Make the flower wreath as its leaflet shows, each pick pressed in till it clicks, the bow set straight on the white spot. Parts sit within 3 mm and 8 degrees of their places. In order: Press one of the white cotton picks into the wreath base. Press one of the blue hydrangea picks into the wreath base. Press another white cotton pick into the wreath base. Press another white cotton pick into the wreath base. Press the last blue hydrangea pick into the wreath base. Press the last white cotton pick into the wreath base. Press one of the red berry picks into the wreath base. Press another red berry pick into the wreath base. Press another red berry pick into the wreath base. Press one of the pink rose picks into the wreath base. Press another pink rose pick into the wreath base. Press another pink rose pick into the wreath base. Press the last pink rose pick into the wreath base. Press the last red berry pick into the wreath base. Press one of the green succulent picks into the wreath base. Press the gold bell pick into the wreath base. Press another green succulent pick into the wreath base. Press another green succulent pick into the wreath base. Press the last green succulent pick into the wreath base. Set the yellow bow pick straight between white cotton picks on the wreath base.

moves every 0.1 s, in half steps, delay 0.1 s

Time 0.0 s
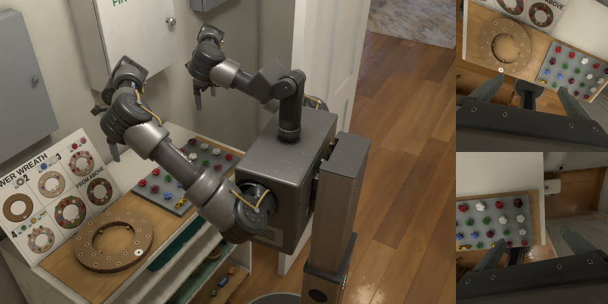C538 R472736634500600500545500589110e478662574 L413717532500600500545500589110e434647474

hold
R500496500 L500496500
R500484500e500484500 L500484500e500484500
R500468500e500468500 L500468500e500468500
R500452500e500454500 L500452498e500454500
R502444498e502450500 L502444498e504450501
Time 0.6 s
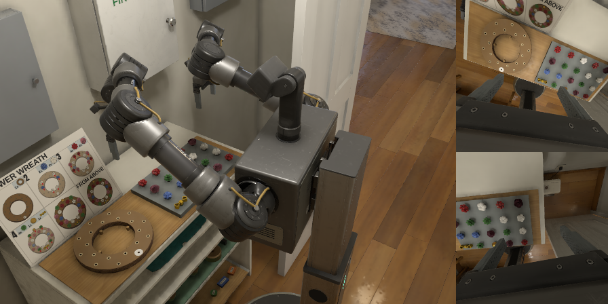C538 R472733634500600500545500589110e478658574 L413714532500600500545500589110e434644474

R502444498e502448500 L500442500e504448501
R500448500e502450500 L500448500e504450501
R500454500e500454500 L500456500e500454500
R500454500e500454500 L500456500e500456500
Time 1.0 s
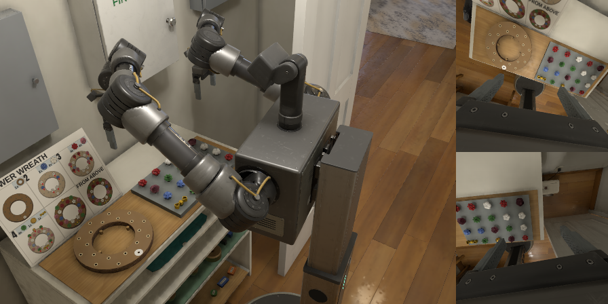C538 R472722634500600500545500589110e479648574 L413703532500600500545500589110e435634474

R500456500e500454500 L500456500e500456500
R500458500e500456500 L500456500e498456500
R500456500e498456500 L502456500e498456500
R500462500e496460499 L502462500e494458499
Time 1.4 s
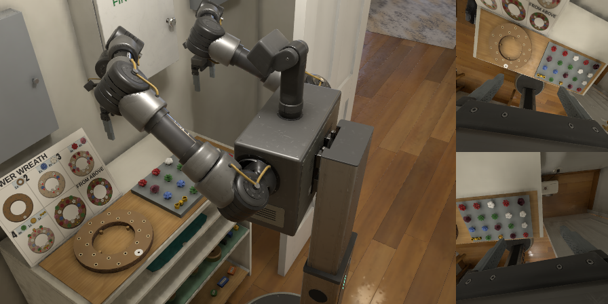C538 R472714634500600500545500589110e479639574 L413694532500600500545500589110e435625474

R500474500e496468499 L500474500e495468497
hold
hold
hold
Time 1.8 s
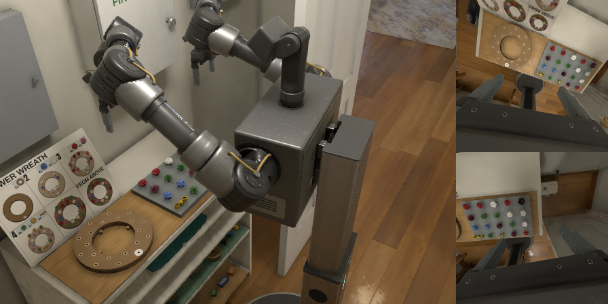C538 R472708634500600500545500589110e478633574 L413688532500600500545500589110e433619474

hold
hold
hold
L500498498 B499500504
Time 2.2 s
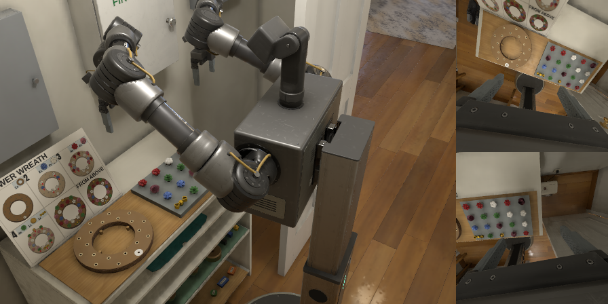C538 R472708634500600500545500589110e478633574 L413689532500600500545500589110e434619474

B497500513
R500498498 B494500525
R499496496 B491500537
L500498492 B489500549
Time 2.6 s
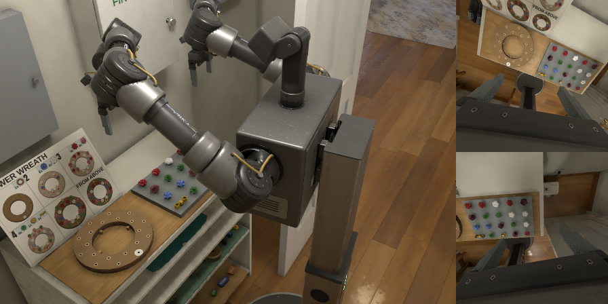C538 R468709632500600500542500591110e477633571 L413689528500600500542500591110e435619470

R499496494 B486499559
R499498494 B484499567
B483499573
B482499578
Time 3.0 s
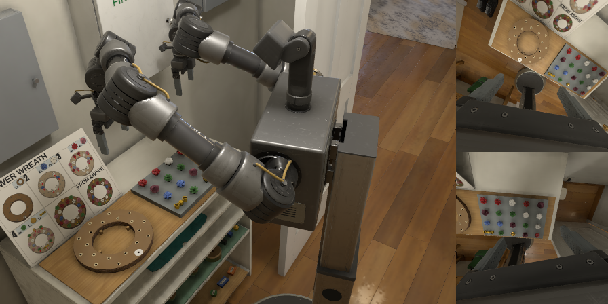C538 R451708614500600500527500596110e470633557 L413689503500600500528500596110e445619450

R500500500 L502498498 B480498582
B480498583
B480498583
B482499578
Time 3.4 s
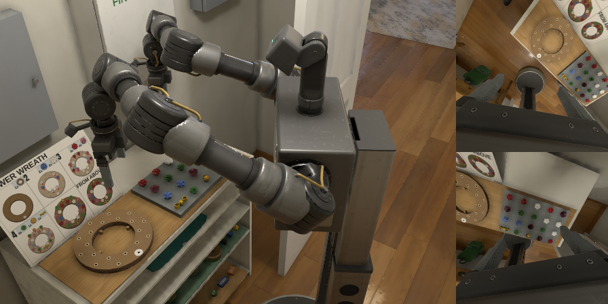C538 R432708586500600500505500600110e464633534 L421688469500600500505500600110e464619424

L502500502 B482499574
B484499569
B485499562
B488499553
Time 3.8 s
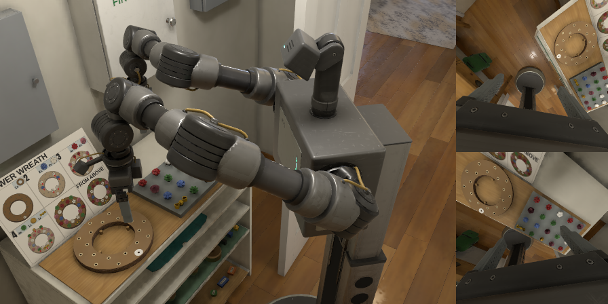C538 R422708556500600500483500599110e463633512 L436688439500600500483500599110e487619405

R502500502 L500500502 B490499542
B493499530
B495500518
R499502506 L497500505
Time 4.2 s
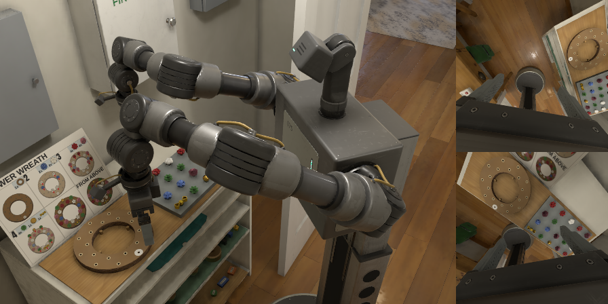C538 R419708537500600500471500596110e465633499 L447688423500600500471500596110e502619396

R498500508 L497500505
L497500504
R500500500
hold
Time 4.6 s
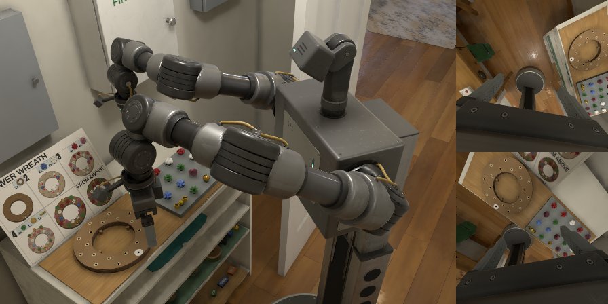C538 R418708537500600500470500595110e465633499 L448688423500600500470500595110e504619396

hold
hold
hold
hold
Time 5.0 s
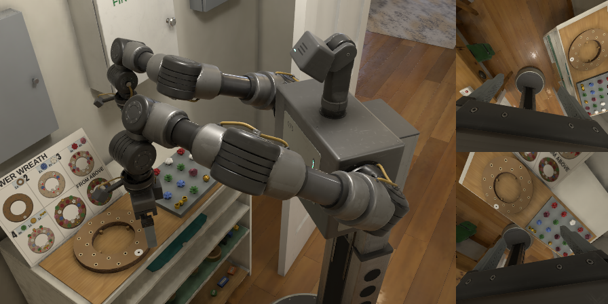C538 R418708537500600500470500595110e465633498 L448688423500600500470500595110e504619396

R501496504
R504478519506504501500
R512450548512512502500
R525418577520520504500
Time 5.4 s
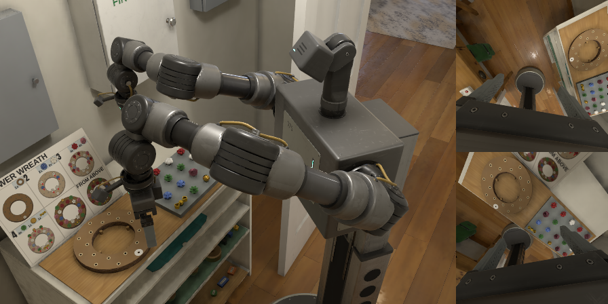C538 R418707538500600501470499596110e465632499 L448689423500600500470500595110e504619396

R544386603523528505500
R566360622527538506500
R597340633527546506500e544424524
R634328632525556505500e556416524
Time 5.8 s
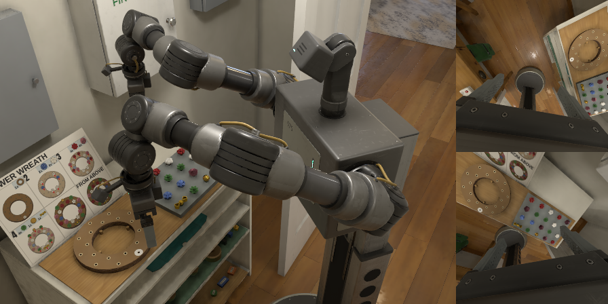C538 R426686557498599516489484598110e470623501 L448689423500600500470500595110e504619396

R671328622522564505500e566414526
R703340604515572505500
R729360579505574505500
R739390548494574507500
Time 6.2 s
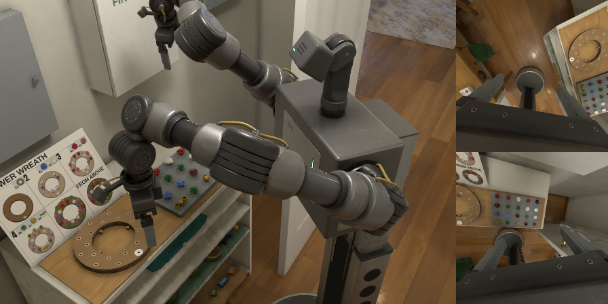C538 R457653581503595530530471591110e482606506 L448689423500600500470500595110e504619396

R739420518486574507500
R727450491478570508500
R703474467474562509500
R671492454470554508500
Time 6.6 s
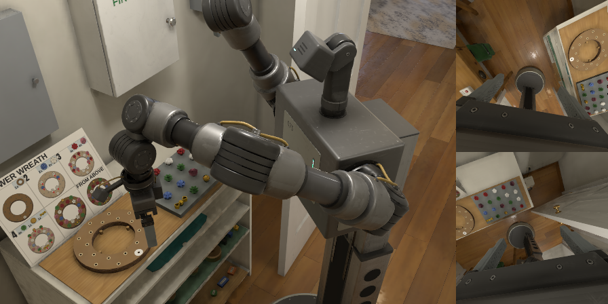C538 R503636587509598518571481567110e499593512 L448688423500600500470500595110e504619396

R638504447470544508500
R606510451472534508500
R574510458478526508500
R547506473485516503500
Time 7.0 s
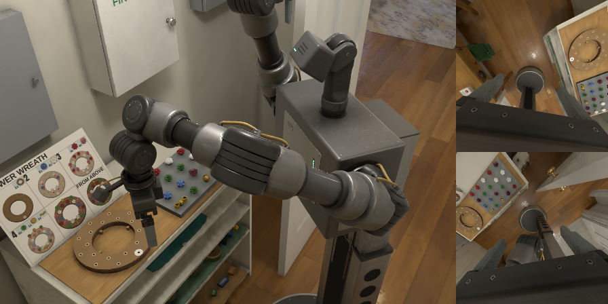C538 R533636577504600496590498544110e513586516 L448688423500600500470500595110e504619396

R521502486492508500500
hold
R498500498
hold
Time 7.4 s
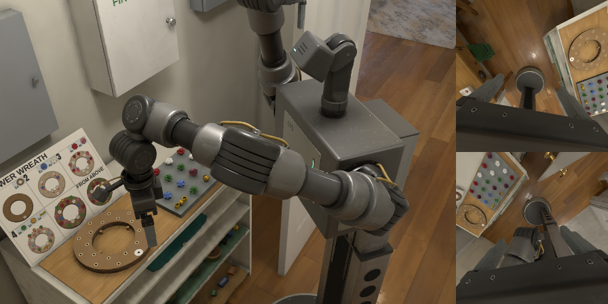C538 R539636574501599489593503537110e517585517 L448688423500600500470500595110e504619396

hold
R502500500 B500500499
B500500495
B500500486
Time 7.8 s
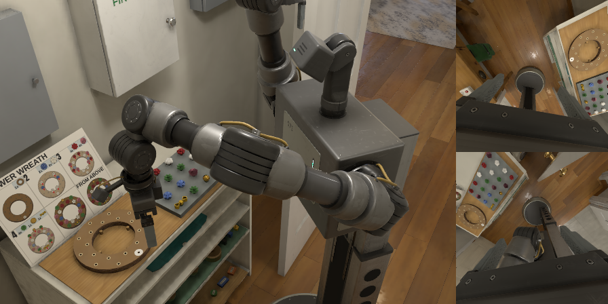C538 R539636574501599489593503537110e517585517 L448688423500600500470500595110e504619396

B500500475
L499500504 B500500465
R501500504 B500500457
B500500448
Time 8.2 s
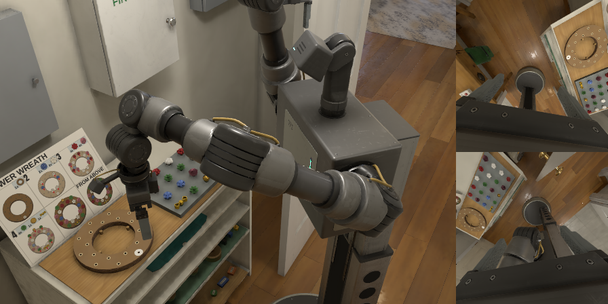C538 R544636575501599489595503531110e518585521 L444688431500600500476500597110e498619400

B500500439
L500500502 B500500433
R502500500 B500500427
B500500423
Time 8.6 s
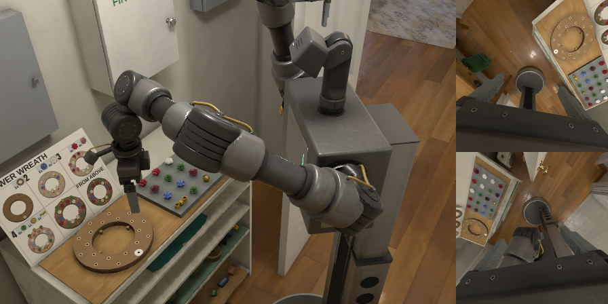C538 R559636579499599489599503515110e525585530 L436689453500600500492500600110e485619414

B500500418
L502498502 B500500415
B500500414
B500500414
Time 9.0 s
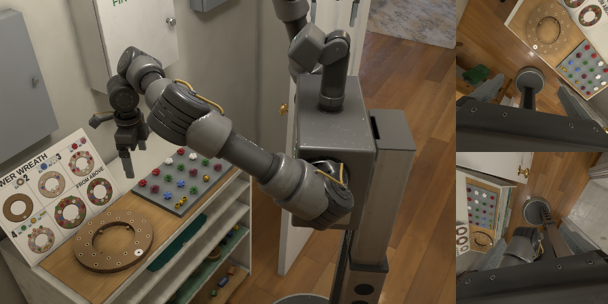C538 R581636580497599490600503492110e536585540 L432689486500600500515500599110e470619437

R502500498 B500500414
B500500417
B500500421
L500500498 B500500423
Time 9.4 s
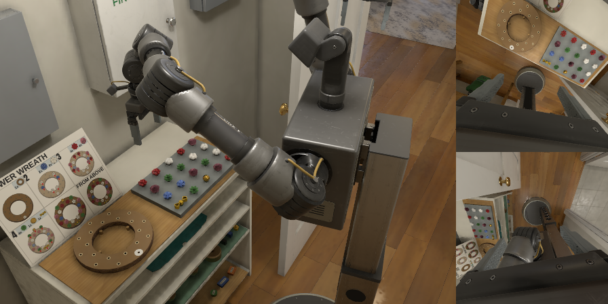C538 R603636576494599491595503468110e549585548 L436688520500600500538500592110e461619464

L500500498 B500500430
B500500436
B500500444
R498500500 L498500498 B500500452
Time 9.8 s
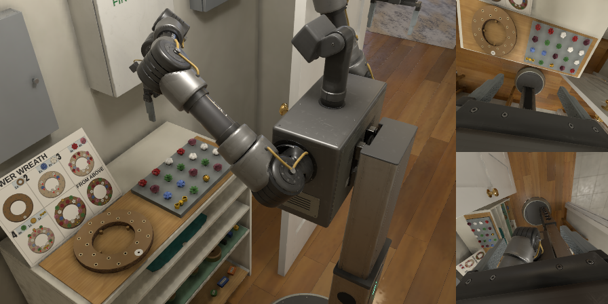C538 R621636568492599492586503449110e562585552 L446688548500600500557500582110e459619487

B500500460
L498500498 B500500470
L498500498 B500500480
B500500489
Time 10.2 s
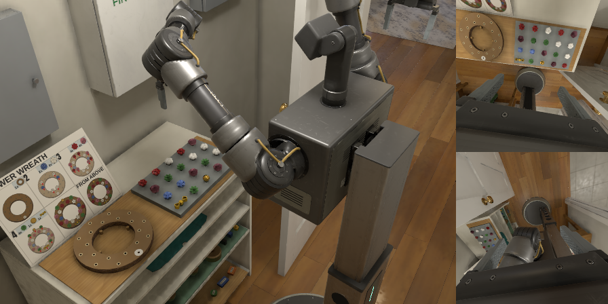C538 R630637562491599493580503440110e570585553 L454688562500600500566500575110e459619501

R498498500 L497500495 B505500491
B515500479
L498500502 B528499460
R494502509 L498504512 B537498445
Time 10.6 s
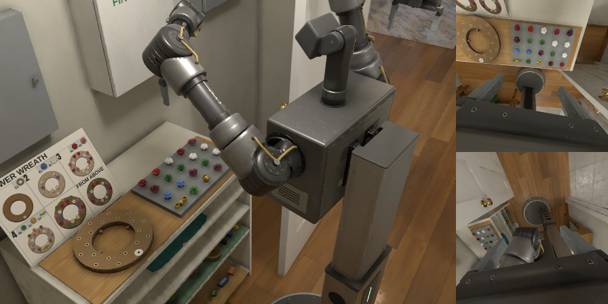C538 R632636560491599494577503436110e571585554 L455688567500600500569500573110e458619506

B542498438
B542498440
B536498448
B524499463
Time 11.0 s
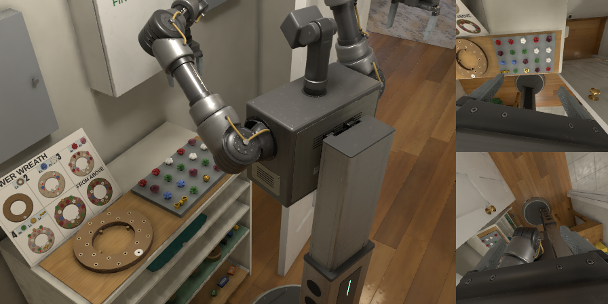C538 R630637564491599495566502425110e571585566 L458689600500600500580500560110e452619537

B511500483
R503498484 L501494484
hold
hold
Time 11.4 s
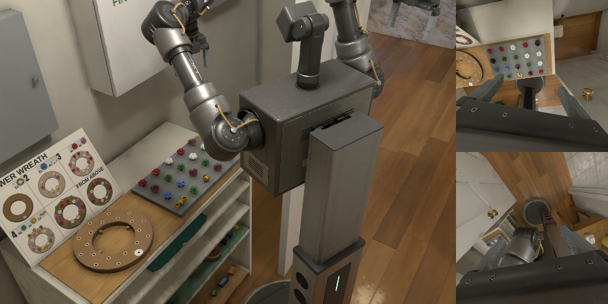C538 R632637564490599495560502420110e571585570 L462689611500600500584500555110e451619550

hold
hold
L501500504
hold
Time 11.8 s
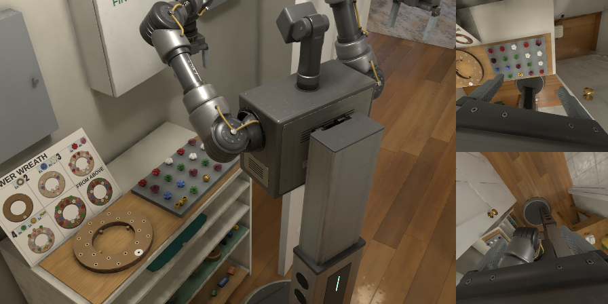C538 R631637564490599496561503420110e571585570 L462689610500600500584500555110e450619549

hold
hold
hold
L501522506500502500460e498504502
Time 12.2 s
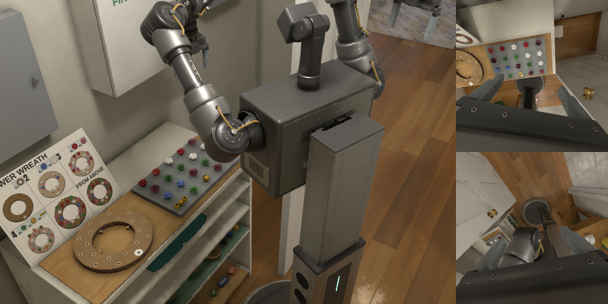C538 R631636563490599496561503420110e571585570 L462688610500600500584500555110e450619549

L504546511500504500460e495510505
L506574511500506500460e494518511
L507588514500506500460e490532518
L507602514500508500463e486550528
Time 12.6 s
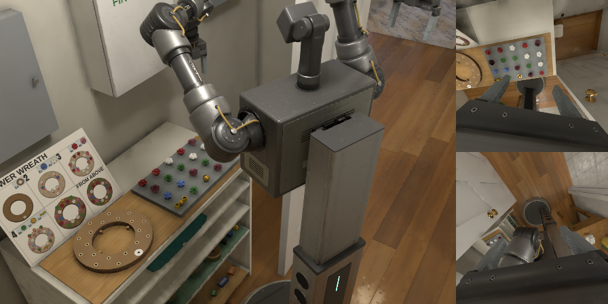C538 R631637564490599496560503420110e571585570 L462696612500600500585500553080e450620550

L506604518500508500500
L506608518500508500500
L508608518500508500500
L508608518502508498500
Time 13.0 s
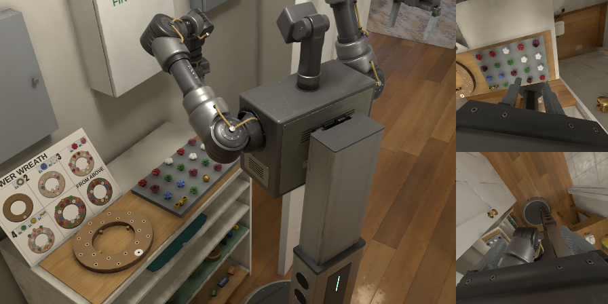C538 R631636563490599496561503420110e571585570 L464717615500600499587501548043e448632557

L507606516502508498500
L505606513502508500500
L507606514500508500500e499586526
L507606516500508500500
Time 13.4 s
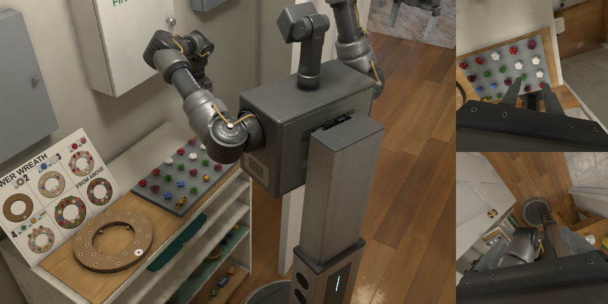C538 R631636563490599496561503420110e571585570 L465739618500600500590500543043e447647563

L507608514500508500500
L503608513502508502500
L504604511502506500500e513588515
L503594507502506500500e510584510
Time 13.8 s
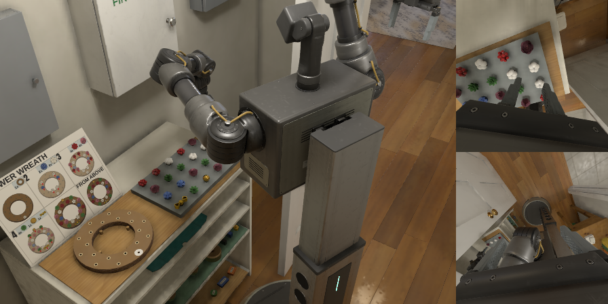C538 R631637564490599496561503420110e571585570 L466760621500600499592500538043e449664568

L503578505502508500500e511570506
L502554502
L502536502500504500500
L500518500
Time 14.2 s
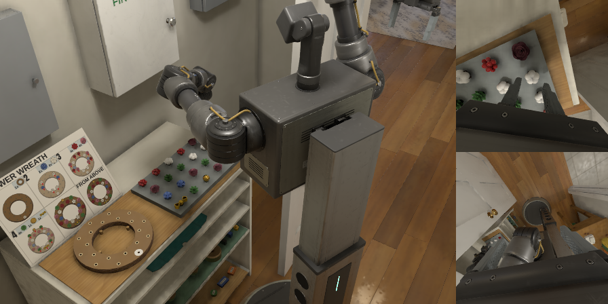C538 R631636563490599496561503420110e571585570 L467776622500600500594500534043e451678570

L500506500500502500500
hold
hold
L500520498
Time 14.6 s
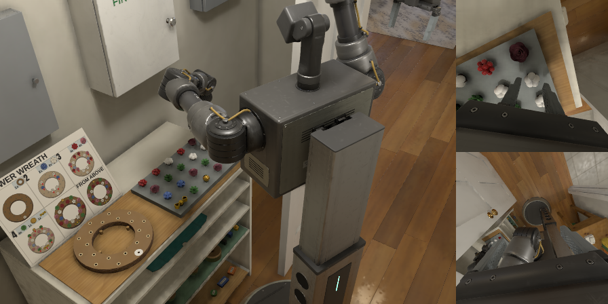C538 R631637563490599496561503420110e571585570 L467779622500600500594500533043e452680570

L500540498
L502544498
L500528502
L500514502
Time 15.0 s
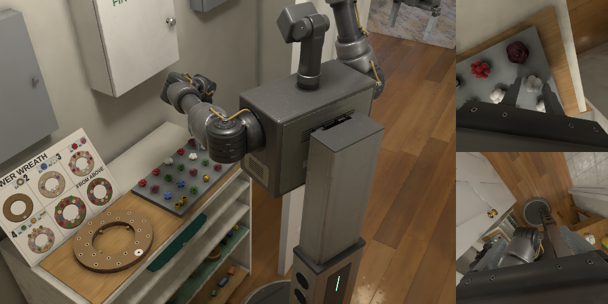C538 R631637563490599496560503420110e571585570 L467785622500600499594500533043e453684570

hold
hold
L500498498500500500460
L500500500500500500460
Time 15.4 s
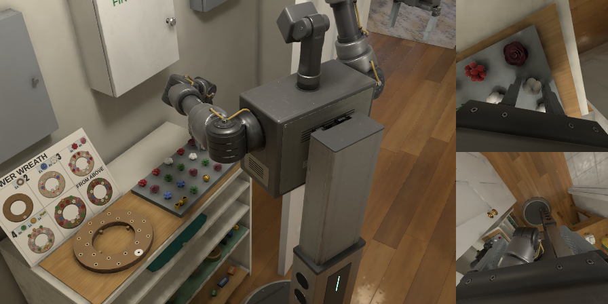C538 R631636563490599496561503420110e571585570 L467786622500600500594500533043e454686570

L500500500500500500460
L500500500500500500490
L500498500500500500490
L500482500500500500490
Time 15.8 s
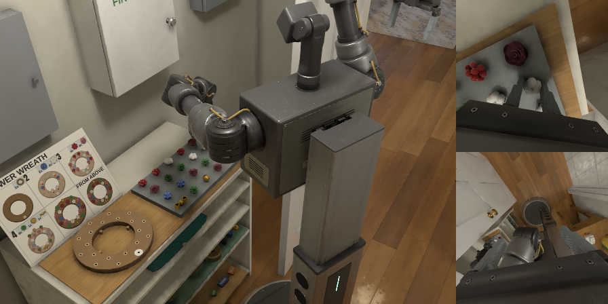C538 R631637563490599496561503420110e571585570 L467786622500600500594500533033e454686570

L498460498
L495436487
L486424470e451434480
L474432441
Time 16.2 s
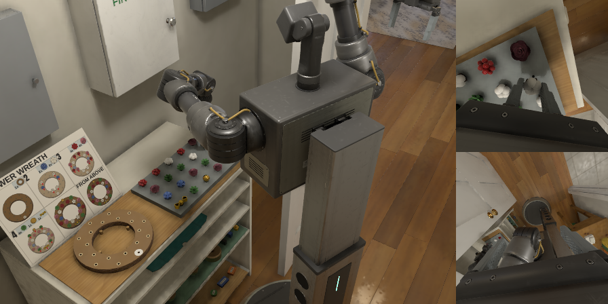C538 R631637564490599496561503420110e571585570 L466777620500600500594500533033e451681569

L463446415
L454468398
L451484392e408476423
L452496390e416484421
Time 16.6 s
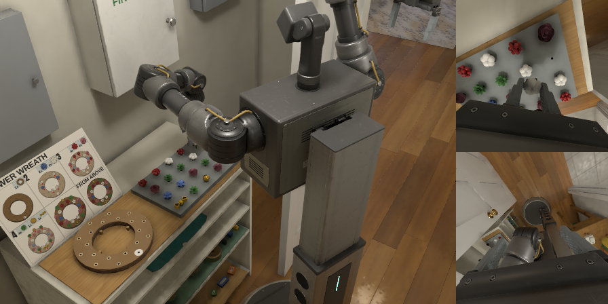C538 R631637563490599496561503420110e571585570 L459768604500600500594500533033e434670559

Re500500500 L452498390e423488418
L453500392e431492418
L454500390
L452500390
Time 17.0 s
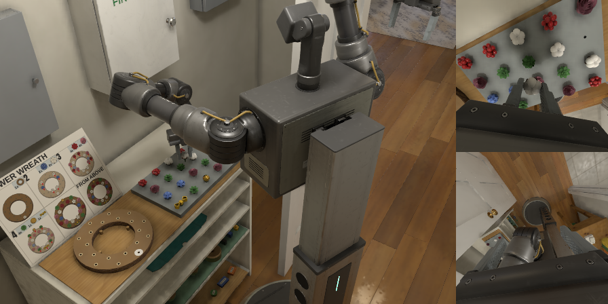C538 R631636563490599496561503420110e571585570 L449767582500600500594500533033e419668543

L452500390
L452500390
L454500390e457498395
L453500392e460496387
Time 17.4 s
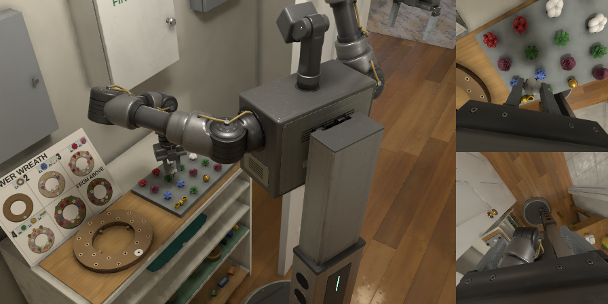C538 R631636563490599496561503420110e571585570 L440767560500600500594500533033e407668523

L454500390e467496383
L451500392
L453500392e481514365
L452502390e490526353
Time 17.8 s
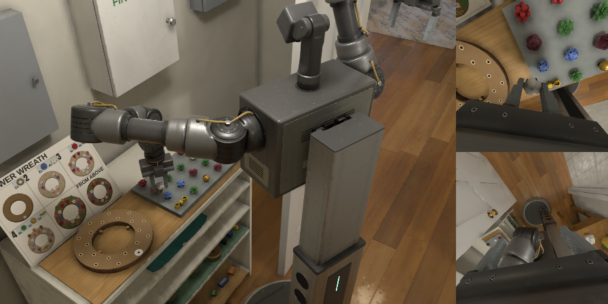C538 R631637563490599496560503420110e571585570 L430767538500600500594500533033e400667499

L452500390e501522349
L451500392e514516356
L453500392e526514358
L453500392e537518361
